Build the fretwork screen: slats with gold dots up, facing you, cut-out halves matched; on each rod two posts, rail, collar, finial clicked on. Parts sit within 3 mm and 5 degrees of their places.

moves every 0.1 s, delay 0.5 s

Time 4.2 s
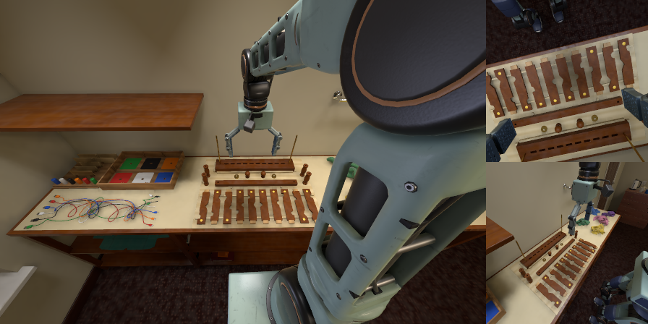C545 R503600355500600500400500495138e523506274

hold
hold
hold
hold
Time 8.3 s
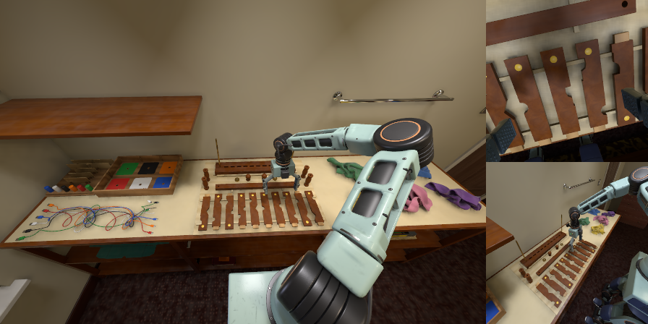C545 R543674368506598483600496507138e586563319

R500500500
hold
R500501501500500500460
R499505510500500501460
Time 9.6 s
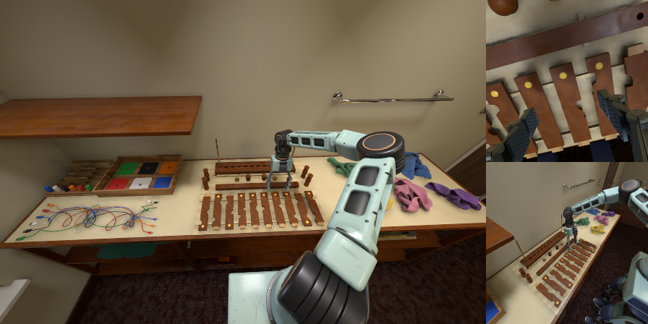C545 R541682382500597477600501504072e581577328

R500501500
hold
R500501500500500500496
R500508500
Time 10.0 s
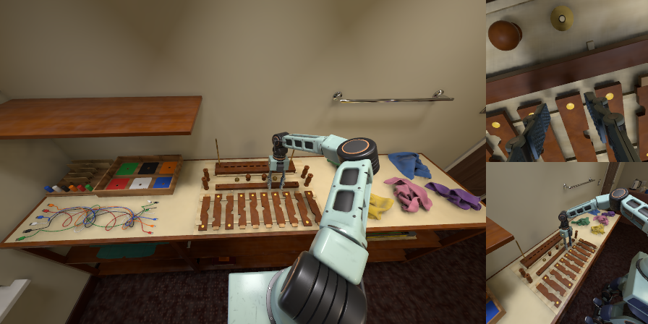C545 R541690388500597477600501504053e577584332

R500517501
R500520501e500515501
R500516501
R500508500
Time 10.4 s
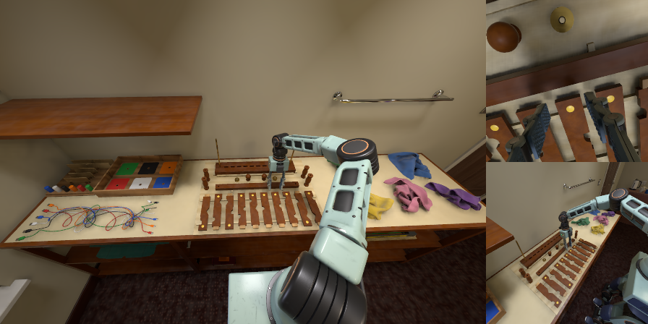C545 R541691388500598478600500504050e577584332

R500503500
hold
hold
R500500500500500500483
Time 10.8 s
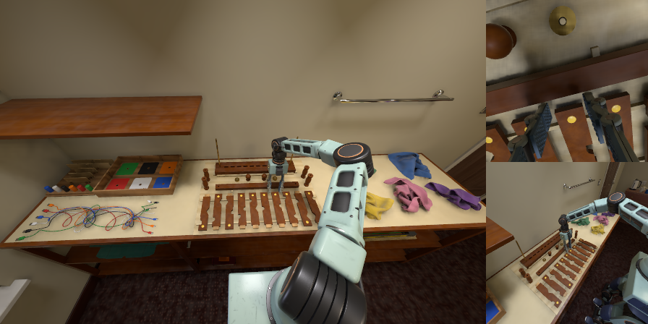C545 R541698388500598478600500504049e576590333

hold
hold
hold
hold
hold
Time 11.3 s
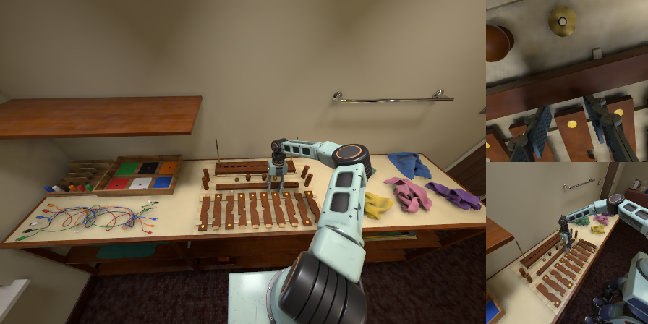C545 R541699388501598478600500504049e576590333

hold
hold
R500498500
R500489500
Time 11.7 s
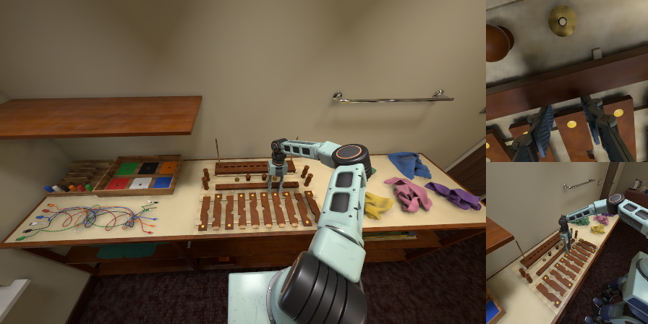C545 R541699388501598478600500504041e576590333

R499477500501500500500
R490466502506500499500
R480460505513500499500
R472460507518500498500
R468461509520499498500e499458487
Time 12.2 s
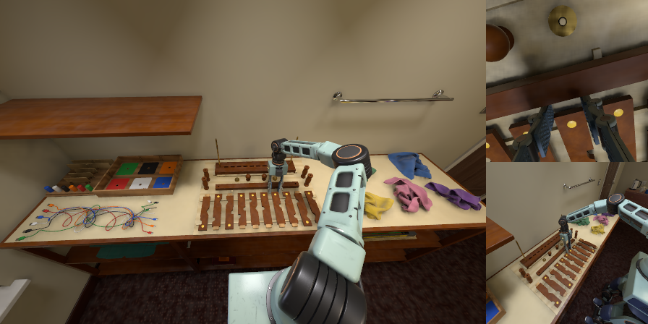C545 R541698388501598478600500504040e577589333

R466463510522498499500
R465464511522498500500
R464464513522498501500
R463465515523498501500e485470492
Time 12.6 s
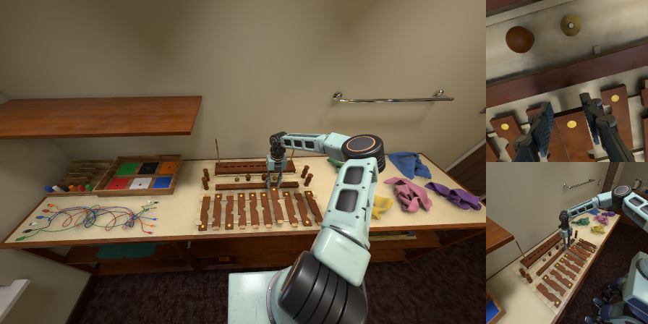C545 R535683390502600493600498504040e578572328

R464467516522498502500e487478495
R464466518522498503500e488485498
R463468519523498504500e489494503
R461470520525498504500e490504509
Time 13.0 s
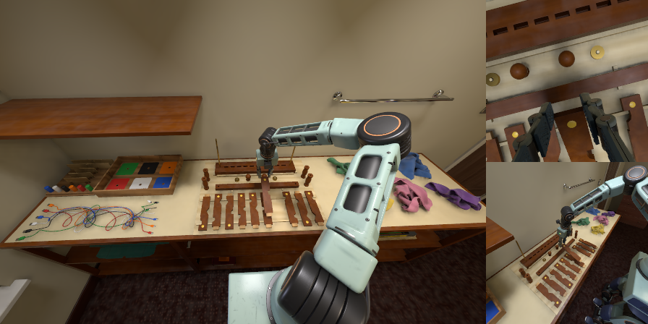C545 R520666395503596527600495505040e574555323

R460472522527499504500e487516518
R459475523527500504500e482526525
R457479524529501504500
R458484525529502503500
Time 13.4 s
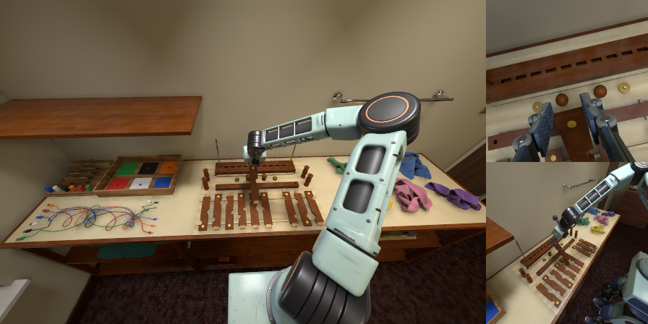C545 R504651402499582557600496507040e568548323

R462493528525502502500
R470502531518501502500
R482507528509500501500
R491507522503500500500
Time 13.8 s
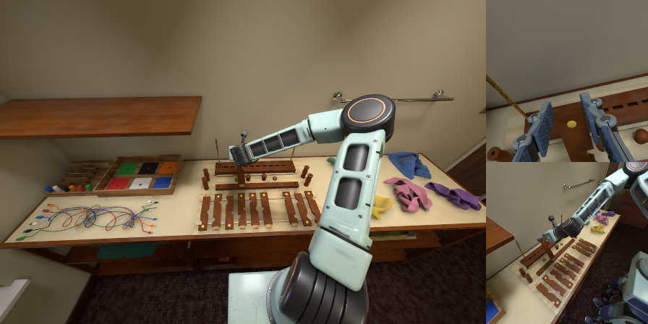C545 R486640411495553585600499507040e560558333

R497504513
hold
hold
hold
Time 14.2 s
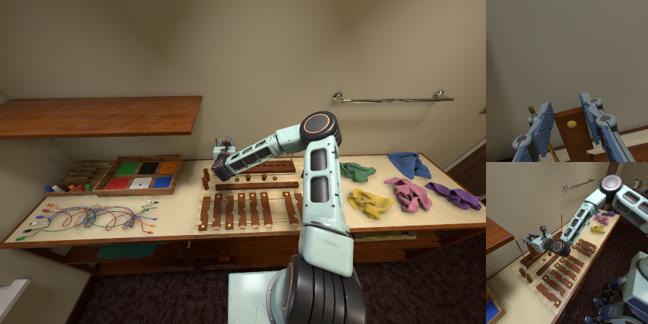C545 R471638423496523597600501504040e545573343

hold
hold
R498504499
R495507498
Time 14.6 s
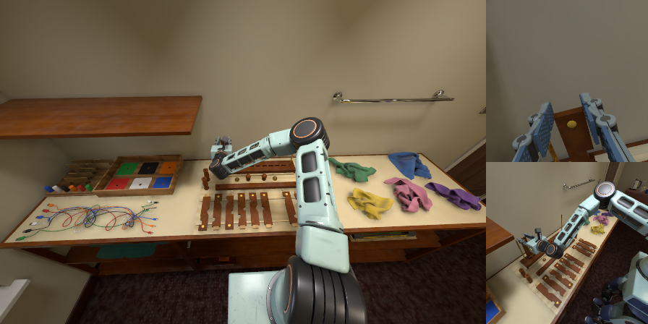C545 R469640428496522597600500504040e544575344

R496507499
R499506500
R500506500
R499507500
R500507500
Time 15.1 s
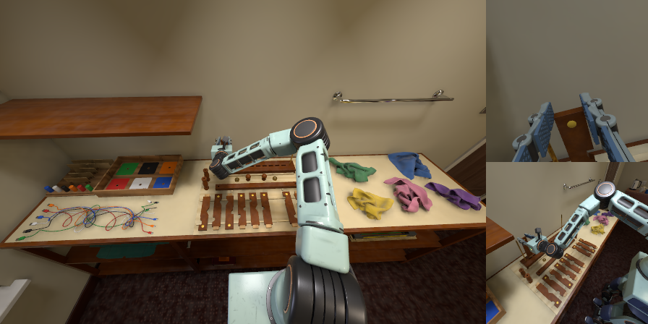C545 R468641428496522597600500504040e543576344

R500506500
hold
hold
hold
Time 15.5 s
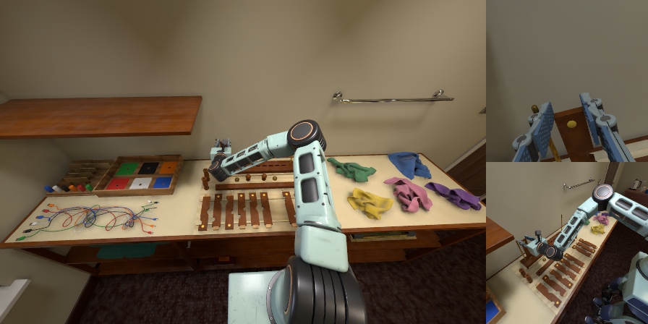C545 R468643427496522597600500504040e542577344

R500500500500500500510
R500500500500500500506
hold
hold
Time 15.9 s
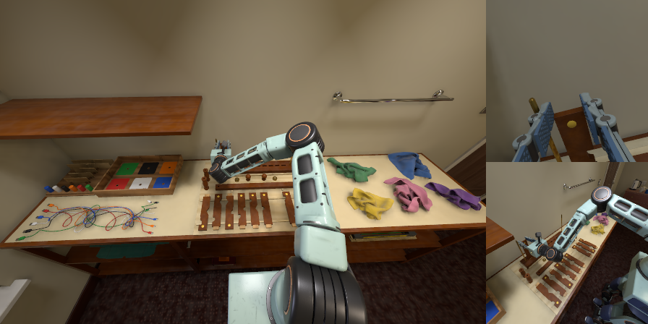C545 R468646427496522597600500504040e542579345

R501499491
R501496476
R501496464497500494500
R500500457492499484500
